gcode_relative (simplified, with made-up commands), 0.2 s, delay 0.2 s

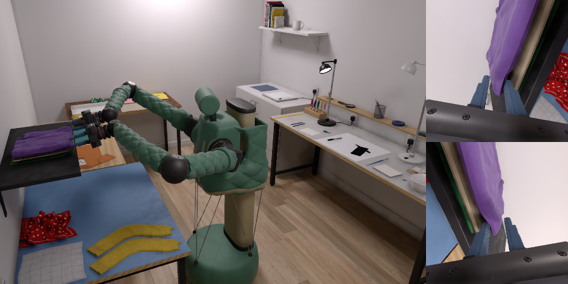R 834 -147 420, 98 0 -18, 18 0 98, 28. L 838 78 419, 98 -1 -18, -18 0 -98, 28. Base. Camera 843 1719 1065, -38 -84 -40, -91 41 0

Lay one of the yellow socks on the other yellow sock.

T1 G91 G1 X-15.5 Y-0.1 Z2.9 A-0.2 B0.7 C0.0 S27.8
T2 G91 G1 X-16.2 Y0.5 Z2.7 A0.2 B0.4 C0.0 S27.6
